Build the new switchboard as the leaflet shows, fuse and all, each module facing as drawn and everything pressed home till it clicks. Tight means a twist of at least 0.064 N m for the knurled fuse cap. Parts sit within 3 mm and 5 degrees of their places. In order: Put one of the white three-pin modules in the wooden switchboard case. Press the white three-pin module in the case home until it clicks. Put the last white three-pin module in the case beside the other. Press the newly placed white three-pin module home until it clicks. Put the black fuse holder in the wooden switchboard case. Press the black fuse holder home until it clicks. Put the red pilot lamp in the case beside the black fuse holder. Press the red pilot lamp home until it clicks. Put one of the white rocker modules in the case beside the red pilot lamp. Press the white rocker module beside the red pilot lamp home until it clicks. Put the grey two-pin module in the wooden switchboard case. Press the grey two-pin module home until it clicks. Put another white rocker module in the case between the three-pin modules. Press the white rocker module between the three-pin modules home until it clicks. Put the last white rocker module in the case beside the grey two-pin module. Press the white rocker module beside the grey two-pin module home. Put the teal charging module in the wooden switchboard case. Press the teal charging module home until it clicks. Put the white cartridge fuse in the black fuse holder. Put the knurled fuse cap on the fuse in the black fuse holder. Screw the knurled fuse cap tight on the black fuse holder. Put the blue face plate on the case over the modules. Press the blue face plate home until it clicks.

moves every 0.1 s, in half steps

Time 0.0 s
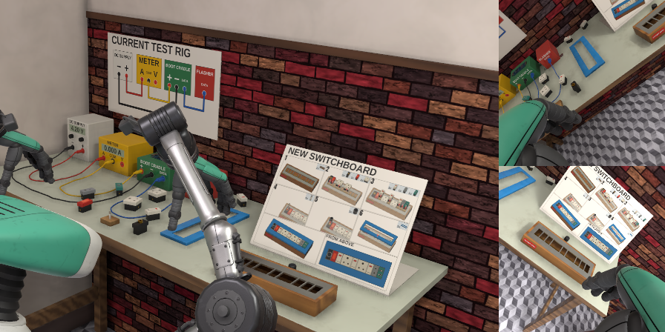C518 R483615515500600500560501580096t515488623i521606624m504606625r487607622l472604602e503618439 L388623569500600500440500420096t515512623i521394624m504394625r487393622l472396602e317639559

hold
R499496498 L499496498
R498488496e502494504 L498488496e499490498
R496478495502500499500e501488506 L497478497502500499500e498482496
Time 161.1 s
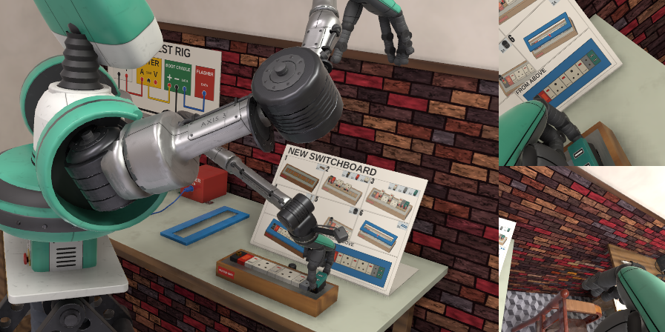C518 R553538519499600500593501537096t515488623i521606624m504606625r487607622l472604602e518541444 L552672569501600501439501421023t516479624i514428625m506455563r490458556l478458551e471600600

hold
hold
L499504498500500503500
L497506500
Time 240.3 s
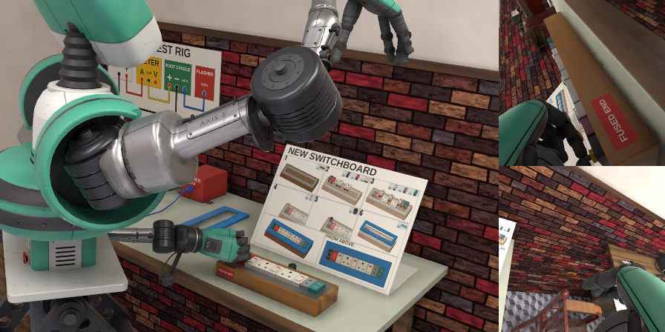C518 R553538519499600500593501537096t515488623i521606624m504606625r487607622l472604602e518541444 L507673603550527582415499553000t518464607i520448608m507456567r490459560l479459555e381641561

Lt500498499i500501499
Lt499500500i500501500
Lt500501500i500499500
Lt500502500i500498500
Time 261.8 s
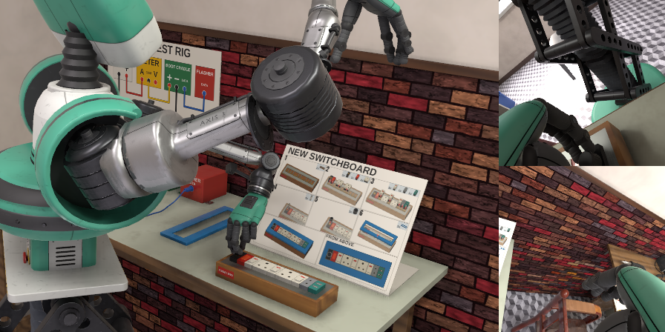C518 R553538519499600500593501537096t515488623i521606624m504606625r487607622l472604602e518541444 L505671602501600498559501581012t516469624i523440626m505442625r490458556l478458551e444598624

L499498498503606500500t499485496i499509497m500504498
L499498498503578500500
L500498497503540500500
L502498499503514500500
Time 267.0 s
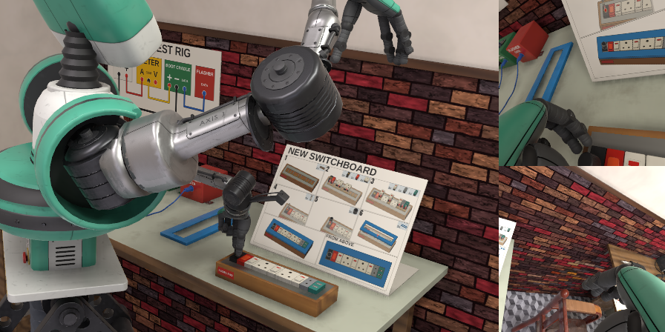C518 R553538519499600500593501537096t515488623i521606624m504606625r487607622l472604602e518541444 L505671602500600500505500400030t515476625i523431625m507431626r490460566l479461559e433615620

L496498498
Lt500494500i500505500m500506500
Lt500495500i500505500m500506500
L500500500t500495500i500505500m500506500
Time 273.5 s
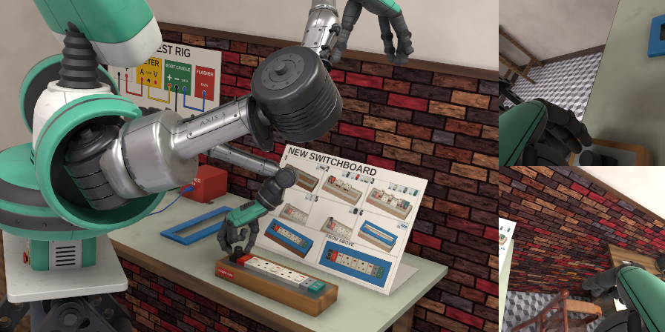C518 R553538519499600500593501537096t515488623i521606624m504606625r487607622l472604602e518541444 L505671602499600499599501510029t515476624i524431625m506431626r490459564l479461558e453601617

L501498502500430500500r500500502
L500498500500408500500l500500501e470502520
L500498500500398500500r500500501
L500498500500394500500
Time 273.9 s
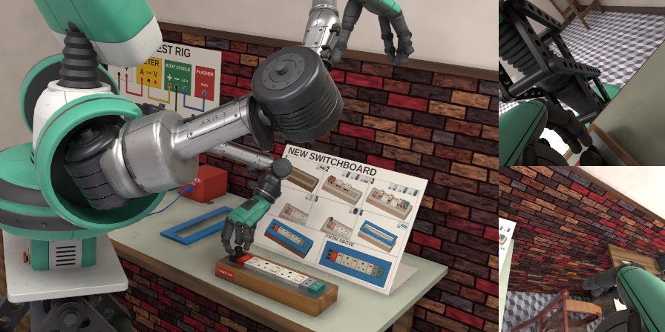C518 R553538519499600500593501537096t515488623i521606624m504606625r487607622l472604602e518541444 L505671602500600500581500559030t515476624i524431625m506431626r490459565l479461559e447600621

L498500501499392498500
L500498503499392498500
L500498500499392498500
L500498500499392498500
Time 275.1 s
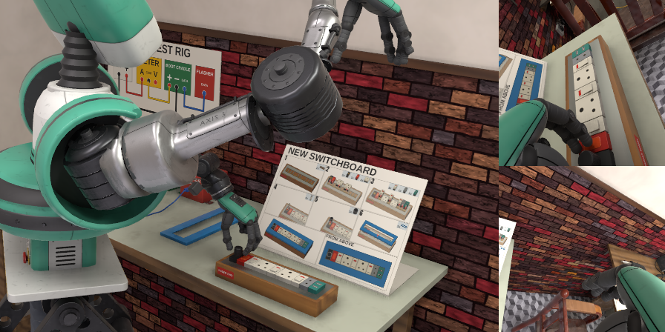C518 R553538519499600500593501537096t515488623i521606624m504606625r487607622l472604602e518541444 L505671602500600500404500529030t515476624i524431625m506431626r490459566l479461560e407592633

L499498498500432500500
L502500499502424499500
L502500499502414499500
L500498500502404499500e535544486
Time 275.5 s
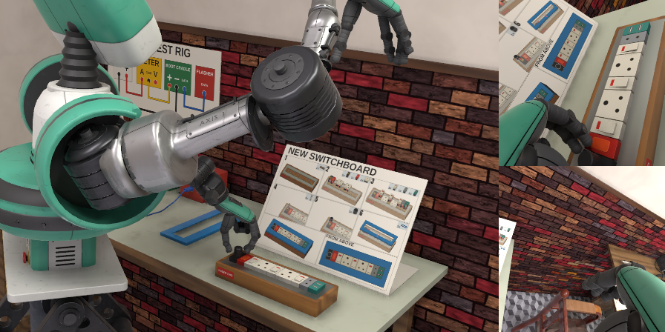C518 R553538519499600500593501537096t515488623i521606624m504606625r487607622l472604602e518541444 L505671602500600500403500474030t515476624i524431625m506431626r490459566l479461560e407597632

L500498500503396500500
L501498502503392500500
L500500500501392502500
L499500498501396502500e576564454
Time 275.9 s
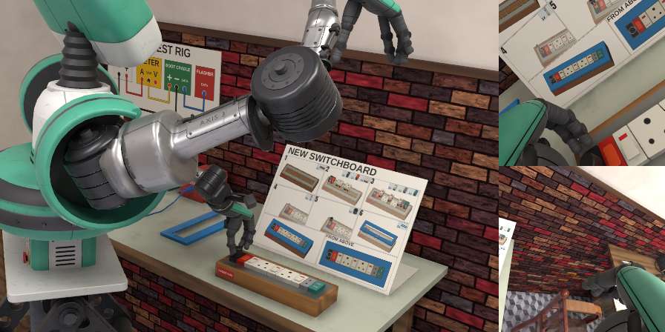C518 R553538519499600500593501537096t515488623i521606624m504606625r487607622l472604602e518541444 L505671603501600500450500414030t515476624i524431625m506431626r490459566l479461560e419610626

L497502497500404503500
L497500497501436504500
L497500497501472504500
hold
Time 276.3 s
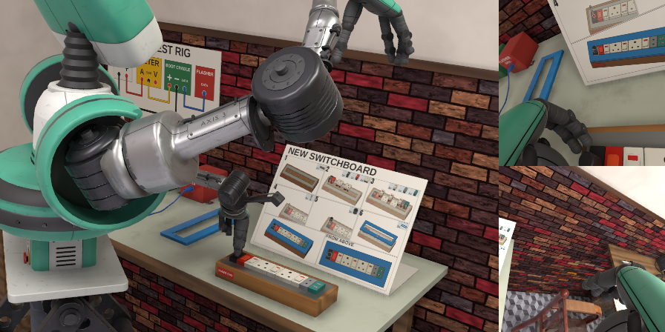C518 R553538519499600500593501537096t515488623i521606624m504606625r487607622l472604602e518541444 L505671602500600500494500400030t515476624i524431625m506431626r490459566l479461560e429618619

hold
Lt500498500i500501500m500502500
L499502498t500495500i500505500m500506500
Lt500495500
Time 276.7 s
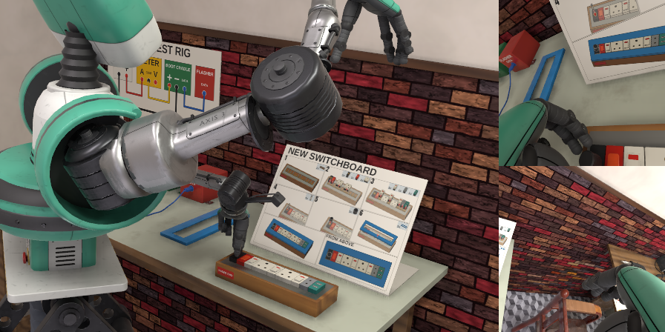C518 R553538519499600500593501537096t515488623i521606624m504606625r487607622l472604602e518541444 L505671602500600500495500400026t515474624i524433625m506433626r490459566l479461560e429618619

Lt500495500i500505500m500506500
Lt500496500i500505500m500506500
Lt500496500i500505500m500506500
Lt500501500i500501500m500506500
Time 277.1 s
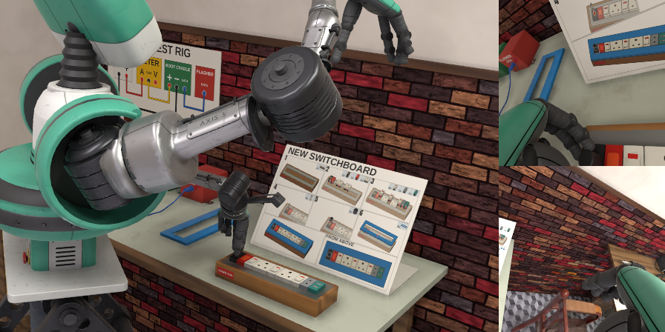C518 R553538519499600500593501537096t515488623i521606624m504606625r487607622l472604602e518541444 L505671602499600500495500400015t515469625i524438626m506440626r490459566l479461560e429618619

L500498500500506500500t500495498i499502499m500503498l500500499
L500500500500528500500t501488496i499505498m499504497r500500497l501500498
L500500500500556500500l501500497
L500498500500582500500m500504498r500500497
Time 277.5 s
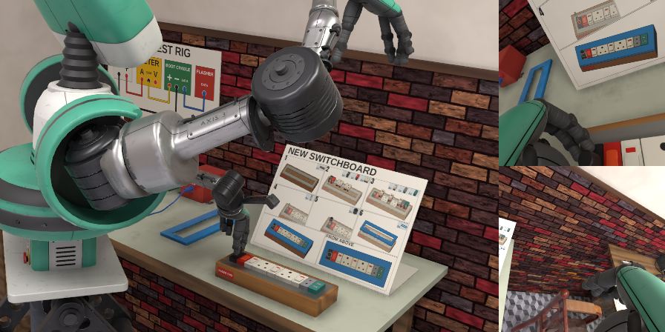C518 R553538519499600500593501537096t515488623i521606624m504606625r487607622l472604602e518541444 L505671602499600500481500402013t515468624i524439625m506441625r490459564l479461558e425615622

L500498500499598498500t501489497i499505498m500505498r500500497l501500497e434434549
L500498500499606498500t501487496i499506498m500506497
L500498500499608498500t501486496i499507498m500507497r500500497l501500498
L502498499497606500500t501485496r500500497l500500498
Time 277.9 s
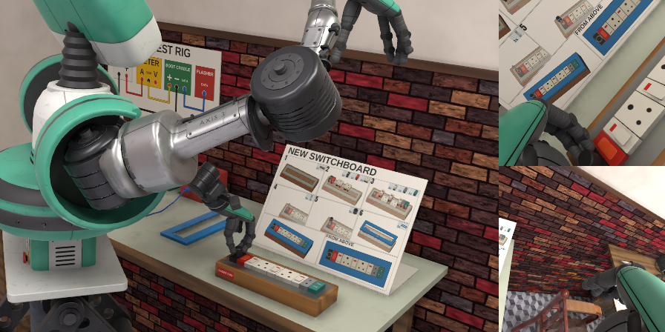C518 R553538519499600500593501537096t515488623i521606624m504606625r487607622l472604602e518541444 L505672602499600501415500447013t515468624i524439625m506441625r490460561l480461555e411601630

L502498499497602500500l500500498
L500498497499590498500r499499497l500499498e483450514
L500498497497574497500e502456512
L502498499497566500500
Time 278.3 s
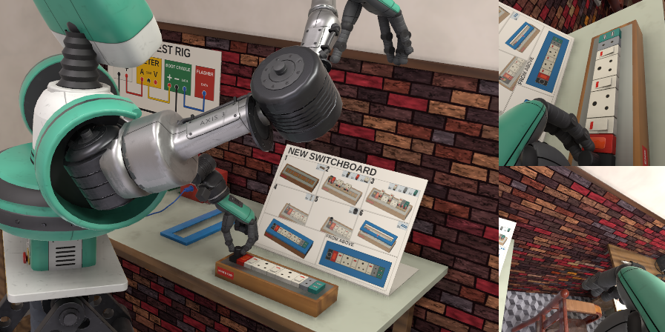C518 R553538519499600500593501537096t515488623i521606624m504606625r487607622l472604602e518541444 L505672602500600501401500511013t515468624i524439625m506441625r490459557l479460552e407591634

L502498499497564500500r500499499l500499499e517480504
L502498499499564498500
L502498499499564498500
L500498497500568500500r500499499l500499499
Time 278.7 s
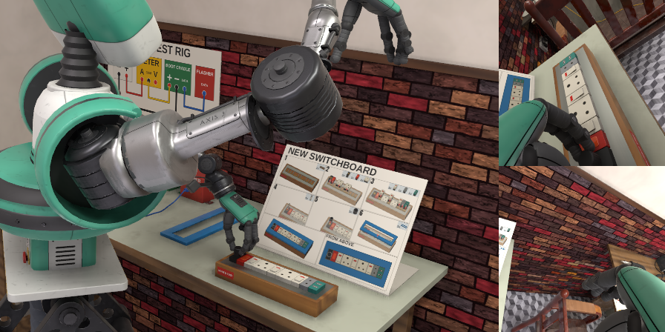C518 R553538519499600500593501537096t515488623i521606624m504606625r487607622l472604602e518541444 L505672603500600501413500550013t515468624i524439625m506441625r490458557l479459551e411589634

L500498497500582500500
L502498496497594500500
L502498496497602500500
L500498497499606498500e587522479
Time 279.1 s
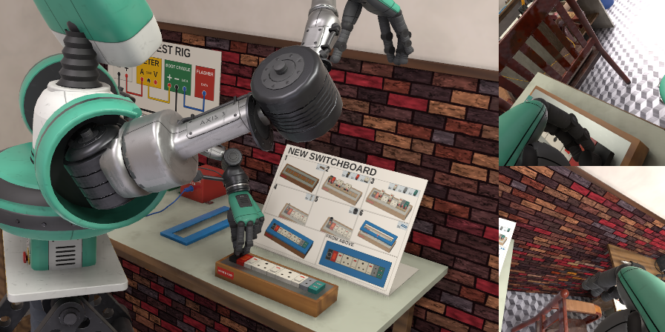C518 R553538519500600500593501537096t515488623i521606624m504606625r487607622l472604602e518541444 L505672602500600500468500595013t515468624i524439625m506441625r490458556l478459551e422594632

L500498497500608500500
L500498497500608500500
L500498497501608502500e588506462
L497500497503610500500e585492461
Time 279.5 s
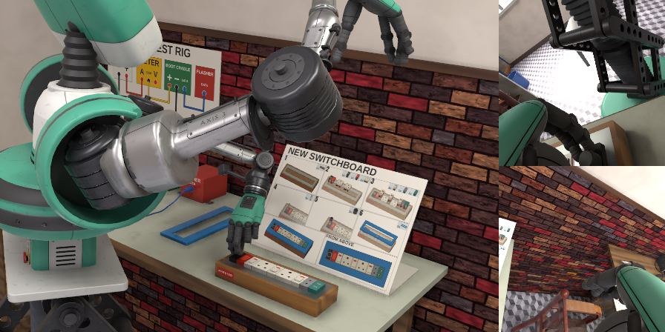C518 R553538519499600500593501537096t515488623i521606624m504606625r487607622l472604602e518541444 L505672602501600499536501593013t516468624i524439625m506441625r490458556l478459551e441597626

L499500498503610500500
L499498498501604502500
L497500500501580502500e540492476
L498500501503552500500t499485495
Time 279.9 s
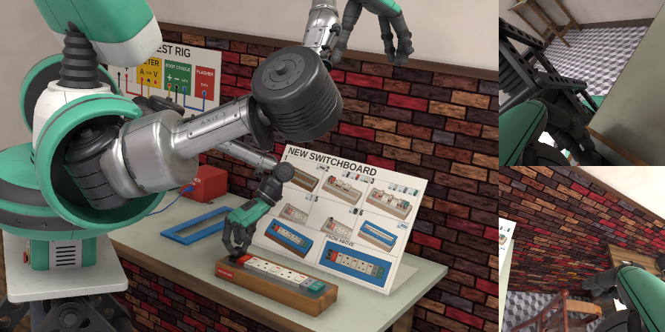C518 R553538519499600500593501537096t515488623i521606624m504606625r487607622l472604602e518541444 L505672602500600498593501537012t516468624i524439625m506441625r490458556l478459551e453595620

L498498501503526500500
hold
hold
Lt500489496i499506498m500505498
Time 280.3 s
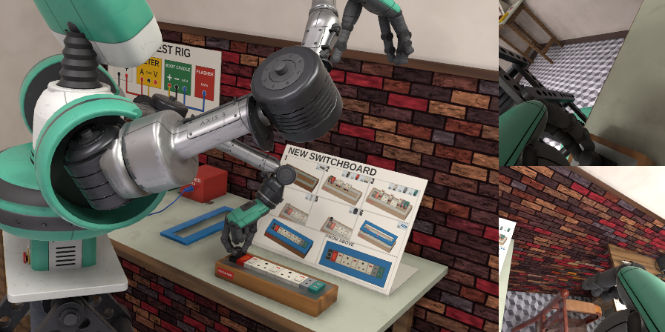C518 R553538519499600500593501537096t515488623i521606624m504606625r487607622l472604602e518541444 L505672602500600499596501526012t515468624i524439625m506441625r490458556l478459551e455594619

Lt500496499i500502499m500502499
Lt500501500i500499500m500499500
Lt500501500i500498500
Lt500502500i500498500m500498500
Lt500502500i500498500m500498500
Lt500505500i500495500m500493500r500501502l500501501
Lt500505500i500495500m500492500r500503503
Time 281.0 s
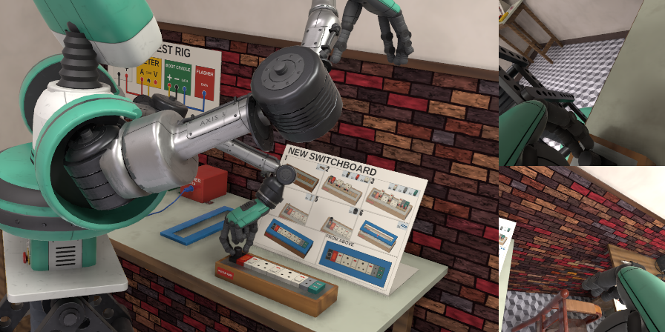C518 R553538519499600500593501537096t515488623i521606624m504606625r487607622l472604602e518541444 L505671602500600499596501527021t515472624i524435625m507436626r490458556l478459551e455594619

L500500500500502500500m500494500r500502506l500501504
hold
Lr500500503l501501506
Li499499500r500500502
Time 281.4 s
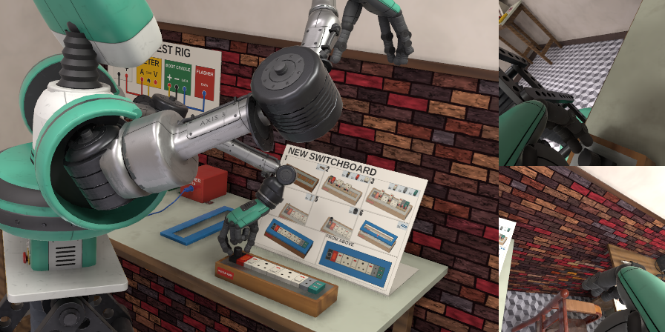C518 R553538519499600500593501537096t515488623i521606624m504606625r487607622l472604602e518541444 L505671602500600499597501526029t515475624i524431625m507430626r490460562l478460555e455594619

L499500498500494500500r500500502l501501504
L499500498500472500500r500500502l500500502
L500500500500444500500r500500502
L501498502500418500500r500500502
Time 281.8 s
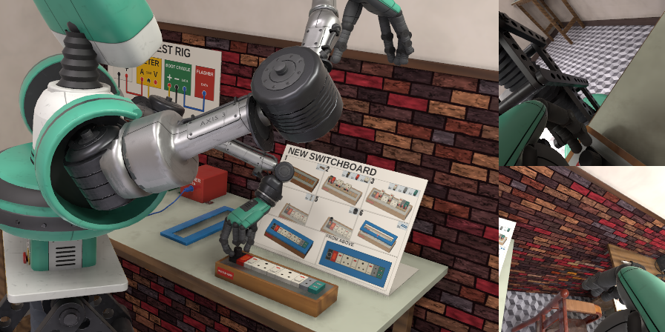C518 R553538519499600500593501537096t515488623i521606624m504606625r487607622l472604602e518541444 L505672602500600500585500552030t515476624i523431625m507430626r490460565l478461559e452595620

L501498502500402500500e451502531
L500498503500394500500
L498498501500392500500
L498498501499392498500
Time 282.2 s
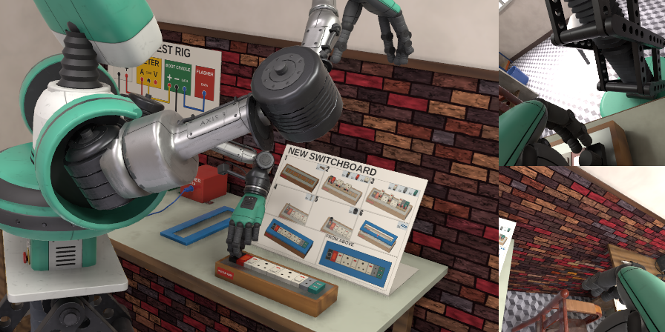C518 R553538519499600500593501537096t515488623i521606624m504606625r487607622l472604602e518541444 L505672602499600500524500597030t515476624i523431625m507430626r490460566l479461559e439596627

L500498500499392498500e409486535
L500498500499392498500
L499498498499394498500
L497498500500402500500
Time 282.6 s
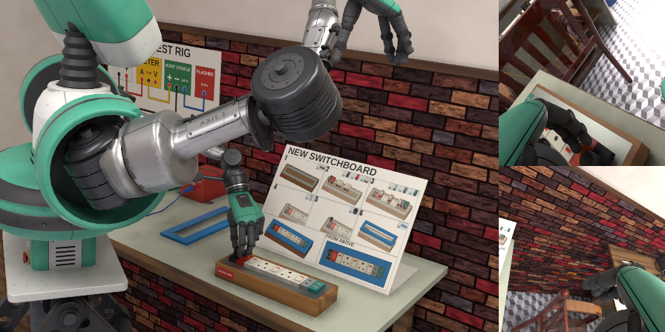C518 R553538519499600500593501537096t515488623i521606624m504606625r487607622l472604602e518541444 L505672602500600500448500586030t515476624i523431625m507430626r490460566l479461559e420592633

L497500500500410500500e444470511
L499500498500424497500
L500498497500442497500
L500498497499462498500
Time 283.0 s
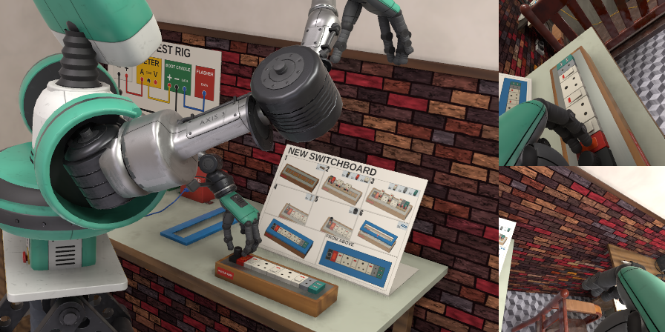C518 R553538519499600500593501537096t515488623i521606624m504606625r487607622l472604602e518541444 L505672602500600500415500553030t515476624i523431625m507430626r490460566l479461559e411588634

hold
hold
hold
hold
L496500501t500498500i500502500m500503500
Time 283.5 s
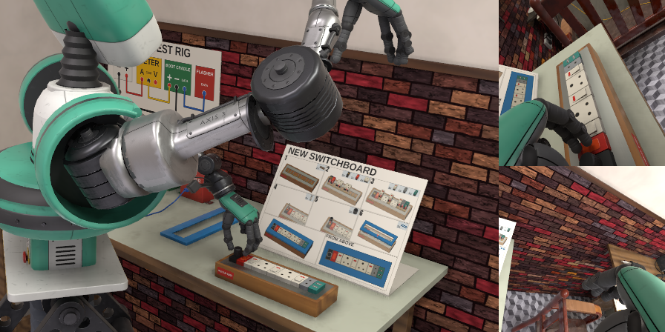C518 R553538519499600500593501537096t515488623i521606624m504606625r487607622l472604602e518541444 L505671602501600500411501546030t515475624i523431625m507430626r490460566l479461559e410587634

L494502502t500495500i500505500m500506500
hold
Lt500496500i500505500m500506500
Lt500496500i500505500m500506500
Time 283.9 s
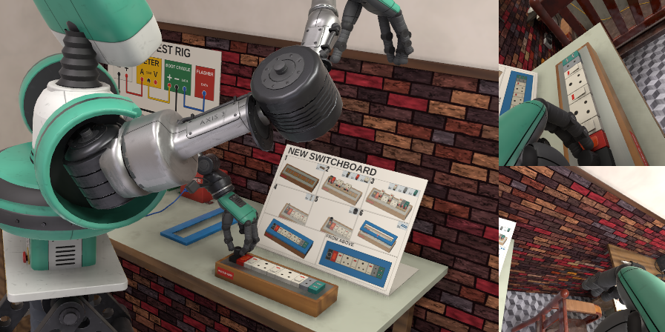C518 R553538519499600500593501537096t515488623i521606624m504606625r487607622l472604602e518541444 L505672602501600500411501546018t515470624i523436625m507437626r490460566l479461559e410587634

Lt500496500i500505500m500506499
Lt500496500i501500500m500501499
L500500500500504500500t501495498i500502499m499503498
L498500501501526502500t501489496i499505498m499506497r500500497l500500498
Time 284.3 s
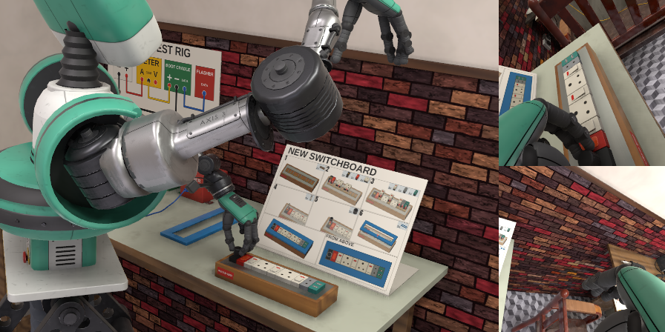C518 R553538519499600500593501537096t515488623i521606624m504606625r487607622l472604602e518541444 L505672602500600500413500549015t515468624i524438625m506439625r490460566l478461559e410587634

L500500500501554502500t502485495i498508498m499509497l501500497
L502498499500576500500t501487496i498509497r500500497
L502498499499588498500r500500497l501499497
L500498497499598498500r500500497
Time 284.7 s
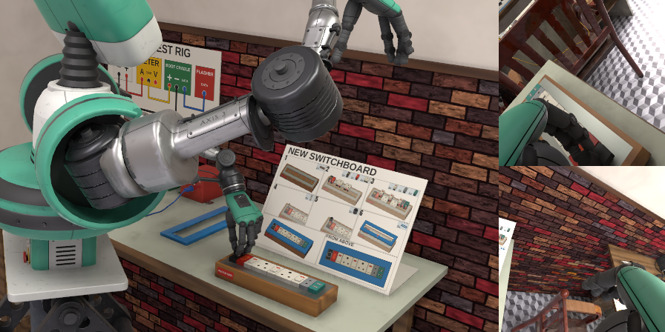C518 R553538519499600500593501537096t515488623i521606624m504606625r487607622l472604602e518541444 L505672602500600500446500584012t516467624i523438625m505441625r490460562l479460556e417591633

L500498497499604498500t500487496r500500497l500500498e582520483
L500498497500608500500r500500497l500500498
L499498498500608500500
L499500498500608500500i499507498r500499498l500499498e590508463
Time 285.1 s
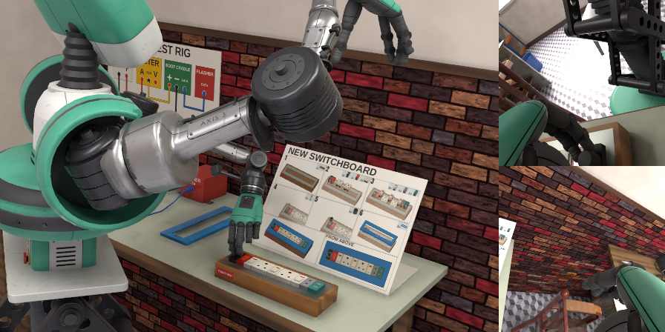C518 R553538519499600500593501537096t515488623i521606624m504606625r487607622l472604602e518541444 L505672602501600498531501595012t516468624i523439625m505441625r491460558l479460553e435595629

L499500498502608499500
L499498498503608500500
L497500500503608500500t499486496m501505498r499499499l500499499e563492463
L497500500503608500500
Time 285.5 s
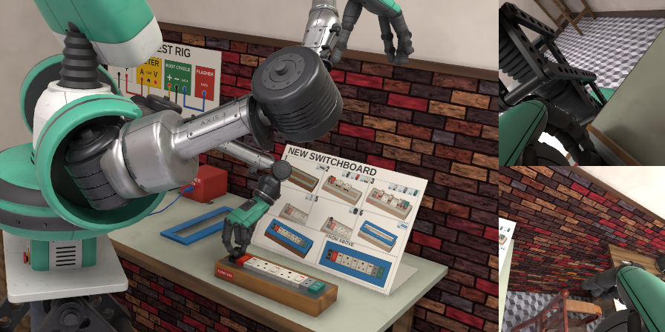C518 R553538519499600500593501537096t515488623i521606624m504606625r487607622l472604602e518541444 L505672602500600498590501544013t515468624i523439625m506441625r490459557l478459552e451595621

L498500501503608500500
L498500501503588500500t500486495m500506497r500498499l500500499
L498500501503560500500e513486494
L498500501502532499500
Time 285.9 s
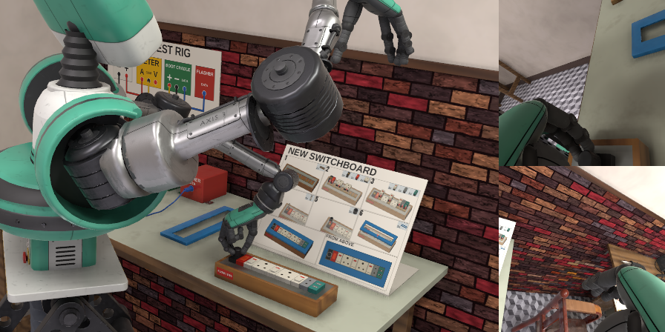C518 R553538519499600500593501537096t515488623i521606624m504606625r487607622l472604602e518541444 L505672602499600500599501489013t515468624i523439625m507441625r490457556l478458551e456593618

L500500503500512500500
hold
hold
Lt501487496i499506498m500505498
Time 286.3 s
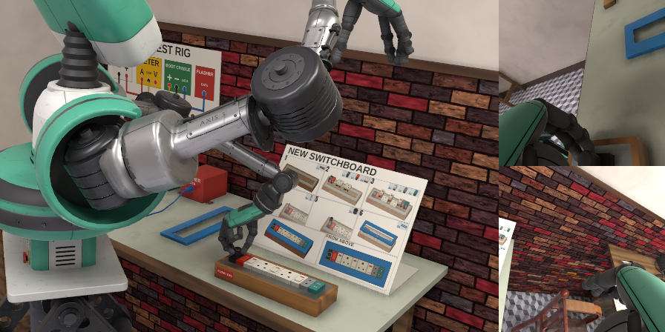C518 R553538519499600500593501537096t515488623i521606624m504606625r487607622l472604602e518541444 L505672602499600499599501486013t514468624i523439625m507441625r490457556l478458551e457592618

Lt500494498i500503499m500502499
Lt500501500i500499500m500499500
Lt500501500
Lt500501500i500498500m500498500
Lt500502500i500497500m500498500
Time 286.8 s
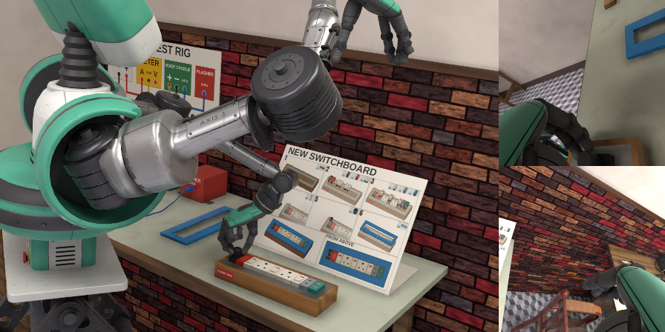C518 R553538519499600500593501537096t515488623i521606624m504606625r487607622l472604602e518541444 L505672602499600499599501487017t513470624i523438625m506439626r490457556l478458551e457592618

Lt500503500i500496500m500496500
Lt501506500i500495500m500492500r500502504l500501504
Lt501504500i500496500r500501503l500501503
Li500497500r500502507l501502506
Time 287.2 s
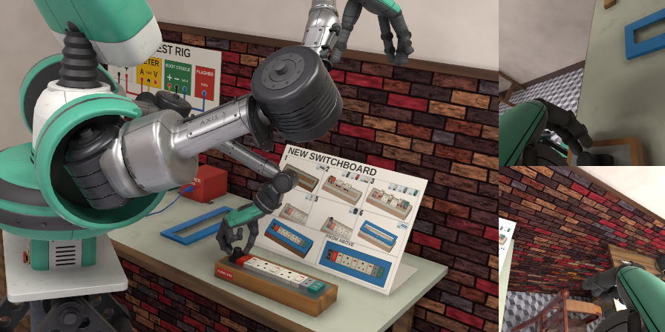C518 R553538519499600500593501537096t515488623i521606624m504606625r487607622l472604602e518541444 L505672602499600499599501487028t514476624i523432625m507431626r490458559l478459553e457592618

Ll500500503
Lr500500504l500500503
Lr500500502l500500502
L499500498500480500500r500500502
